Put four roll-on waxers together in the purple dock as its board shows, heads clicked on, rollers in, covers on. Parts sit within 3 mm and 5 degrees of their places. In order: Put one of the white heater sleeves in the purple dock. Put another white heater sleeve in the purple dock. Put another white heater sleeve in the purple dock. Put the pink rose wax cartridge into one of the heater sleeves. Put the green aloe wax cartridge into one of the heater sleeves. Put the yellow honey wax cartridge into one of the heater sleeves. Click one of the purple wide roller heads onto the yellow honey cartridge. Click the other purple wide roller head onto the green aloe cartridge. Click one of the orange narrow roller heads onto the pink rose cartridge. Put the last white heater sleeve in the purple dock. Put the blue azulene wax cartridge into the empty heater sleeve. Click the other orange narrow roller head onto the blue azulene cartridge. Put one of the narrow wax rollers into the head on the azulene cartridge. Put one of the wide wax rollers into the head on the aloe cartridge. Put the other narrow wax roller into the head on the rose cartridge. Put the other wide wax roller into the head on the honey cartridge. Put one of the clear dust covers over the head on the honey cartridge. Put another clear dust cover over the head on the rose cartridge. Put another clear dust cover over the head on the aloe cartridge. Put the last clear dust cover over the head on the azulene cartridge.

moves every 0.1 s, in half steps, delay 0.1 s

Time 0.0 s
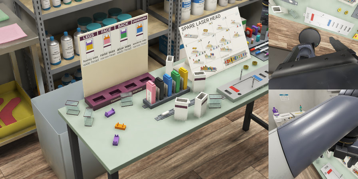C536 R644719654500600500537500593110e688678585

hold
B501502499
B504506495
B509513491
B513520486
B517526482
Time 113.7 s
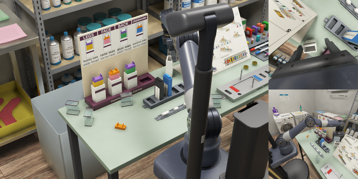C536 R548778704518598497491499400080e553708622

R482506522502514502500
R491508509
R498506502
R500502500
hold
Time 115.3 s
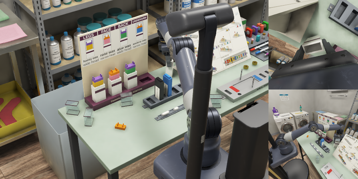C536 R545791709517598497482500402063e550722628

hold
hold
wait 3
R502488498
R505478493500496500500
R514468480500486500500
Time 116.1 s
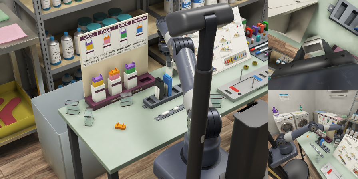C536 R545790709517598497482500402058e550722628

R524460465500476498500
R531452454500468498500
R535448450498464498500
R538446447498464498500
R537448450498464498500
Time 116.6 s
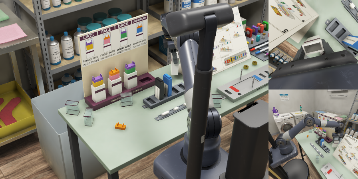C536 R552780700519598501506500400058e553703619

R533448450500462498500
R526448449500464498500
R516448450498464498500
R509448451498462498500
R499450454500464498500
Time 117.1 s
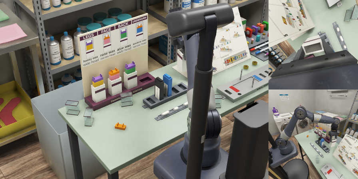C536 R559766686519598507540499408058e558685603

R489452455500464498500
R477452454500464498500
R467452455500464500500
R457452457500462500500
R453454457500464498500
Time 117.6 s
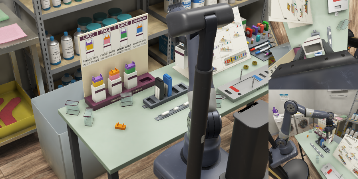C536 R555753674517598513569498428058e558674587

R449458459500464498500
R448462464500464498500
R448470470500462498500
R453480479500462500500
R454492489500464500500
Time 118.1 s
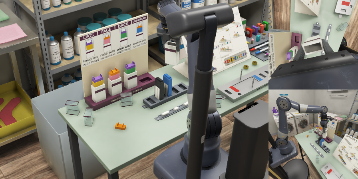C536 R541743664513597519590496457058e556669574

R457504497500464500500
R460516506502464500500
R463526514502464500500
R464540524502464498500
R468548534502462498500
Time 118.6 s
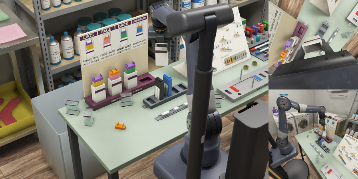C536 R529745664506597523599496490058e554669574

R468556538502462500500
R470558540502464500500
R470562542502464500500
R470560542502464500500
R470558540502464502500
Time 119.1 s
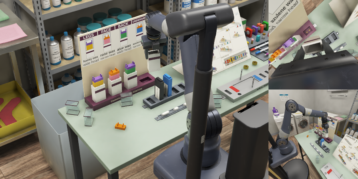C536 R520761675499597525597494526058e549675587

R470556540502464502500
R476550533502468500500
R481540526502474500500
R488528515502484500500
R495518507502492500500
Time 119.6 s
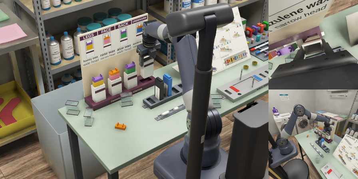C536 R513776685491597525584494554058e545684599

R498508500
R500504498
hold
hold
hold
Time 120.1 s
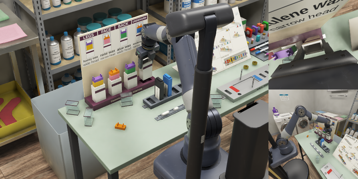C536 R512779686491596525582493557058e544686601

R502510498
R502520498
R502518498
R502508498498500500500
R499502494
R499500494498500500500
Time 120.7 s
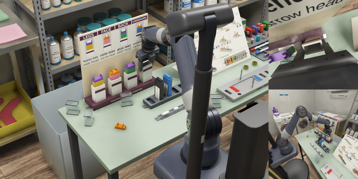C536 R512783686491597524582494557058e543687602

R500502498492500501500
R503506506486500502500
R503514506486500500500
R503516506490500499500
R502516504494500501500
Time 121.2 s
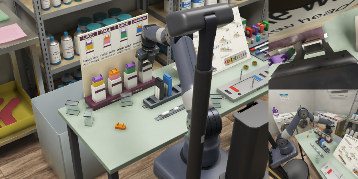C536 R511785687490598517582498557058e543691606

R502514502
R502508500500500500500
hold
hold
R502500498500500500514
hold
